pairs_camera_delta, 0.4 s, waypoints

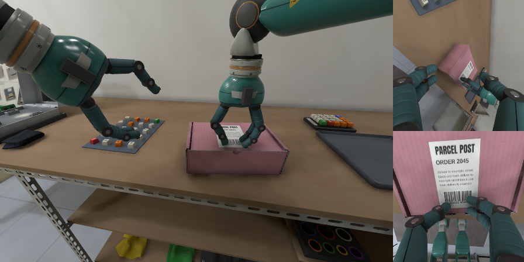R 92 20 358, 1 87 49, 100 0 -2, 29, tips 0 -23 145, 12 22 147, -12 23 146. L -107 -42 290, 50 33 80, 44 -89 9, 79, tips 0 49 145, 12 -47 146, -12 -48 147. Base. Head 0 28. Camera 275, 0 -88 -47

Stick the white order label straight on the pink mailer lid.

R: position x=+2 y=-19 z=+19 rotation rx=-1.4 ry=+0.1 rz=-0.5 grip=-19 thumb thumb_x=+0 thumb_y=+9 thumb_z=-2 index index_x=+0 index_y=-8 index_z=-1 middle middle_x=+0 middle_y=-7 middle_z=-1 | L: position x=+0 y=+0 z=+0 grip=+1 thumb thumb_x=+0 thumb_y=+0 thumb_z=+0 index index_x=+0 index_y=-1 index_z=+0 middle middle_x=+0 middle_y=+0 middle_z=+0 | base forward=+0 left=+0 turn_left=+0.0
